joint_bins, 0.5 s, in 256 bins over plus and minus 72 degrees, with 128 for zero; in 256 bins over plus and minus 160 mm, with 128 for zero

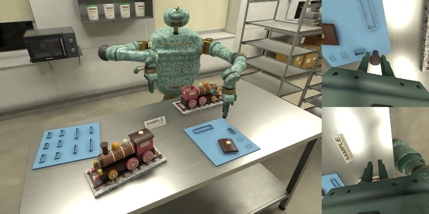R joints 113 48 -95 120 -117 109 107, 435 -193 149, 0 0 -100, -94 -34 0, 16. L joints 99 26 -87 62 122 -110 -28, 637 208 96, 1 0 -100, -99 17 -1, 31. Torso joints 255. Base. Camera 1574 -209 719, -85 6 -52, 7 100 -1

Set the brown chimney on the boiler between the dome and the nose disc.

128 128 128 128 128 128 128 38 143 154 120 188 143 125 163 63 129 128 128 128
